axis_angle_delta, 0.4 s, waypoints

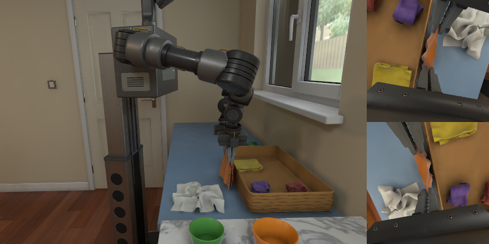R 417 -95 932, -3 14 -99, 98 21 0, 4. L 396 5 931, 5 -26 -96, -98 -21 1, 4. Base. Camera 411 -1007 1299, -20 95 -22, 98 21 -2

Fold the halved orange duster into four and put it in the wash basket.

right position: 4.7 1.0 -2.0; rotation: 0.18 -0.98 0.09 0.2; gripper: 0.0
left position: 4.7 1.0 -2.0; rotation: -0.61 -0.75 0.28 0.1; gripper: 0.6
base: 0.0 0.0 0.0
